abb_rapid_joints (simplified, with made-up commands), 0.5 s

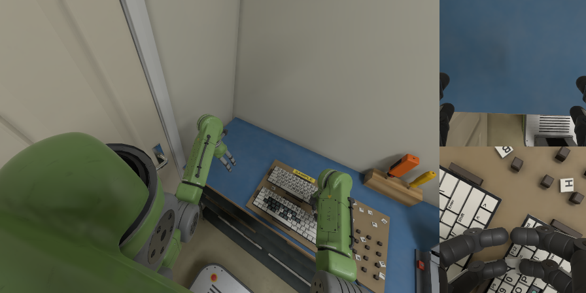R joints -13 -6 68 33 131 111 -53, 553 -144 55, 11 -20 -97, -87 -49 0, 1, tips 18 -11 129, 18 6 129, -18 14 131, -18 -14 131. L joints 21 -27 81 56 47 -123 113, 489 332 134, 21 0 -98, 0 -100 0, 126, tips 18 74 147, 18 -74 147, -18 -74 147, -18 74 147. Torso joints 790. Base. Camera 97 46 784, 53 38 -75, 58 -81 0
T_ROB_R: MoveAbsJ [-13.2,-6.1,68.0,32.9,131.4,110.7,-52.6], v10, fine, tool0;
T_ROB_R: g_MoveTo 1.0;
T_ROB_R: Set_thumb [18.4,-11.1,129.1];
T_ROB_R: Set_index [18.4,5.9,128.8];
T_ROB_R: Set_middle [-18.4,13.6,131.1];
T_ROB_R: Set_ring [-18.4,-13.7,131.3];
T_ROB_L: MoveAbsJ [20.7,-27.1,81.4,56.3,47.0,-123.2,113.3], v10, fine, tool0;
T_ROB_L: g_MoveTo 126.1;
T_ROB_L: Set_thumb [18.4,74.0,146.6];
T_ROB_L: Set_index [18.4,-74.0,146.6];
T_ROB_L: Set_middle [-18.4,-74.0,146.6];
T_ROB_L: Set_ring [-18.4,74.1,146.5];
Set_torso [789.7];
Set_base [0.0,0.0,0.0];

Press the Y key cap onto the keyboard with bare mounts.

T_ROB_R: MoveAbsJ [-25.5,1.8,58.0,32.1,127.1,120.2,-16.7], v300, fine, tool0;
T_ROB_R: g_MoveTo 0.0;
T_ROB_R: Set_thumb [18.4,-7.4,126.9];
T_ROB_R: Set_index [18.4,1.6,126.1];
T_ROB_R: Set_middle [-18.4,3.6,125.6];
T_ROB_R: Set_ring [-18.4,-3.1,125.3];
T_ROB_L: MoveAbsJ [20.7,-27.2,81.5,56.3,47.0,-123.2,113.3], v10, fine, tool0;
Set_base [0.0,0.1,0.0];
